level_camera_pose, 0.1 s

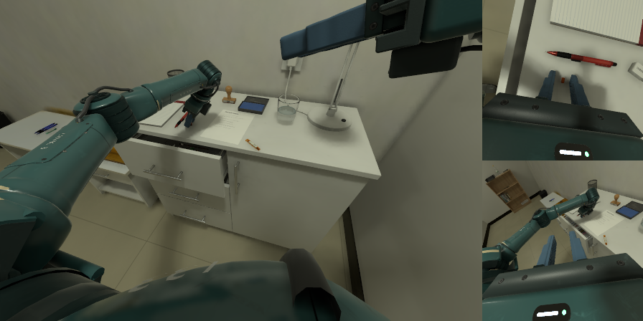R 64 43 220, -72 38 58, 65 12 75, 27. L -197 364 591, -48 86 15, 27 -1 96, 28. Camera 601, 0 70 72, 100 0 0
R516511305428538558565512575027 L451591398452586515527499596028

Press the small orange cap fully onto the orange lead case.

L451592398
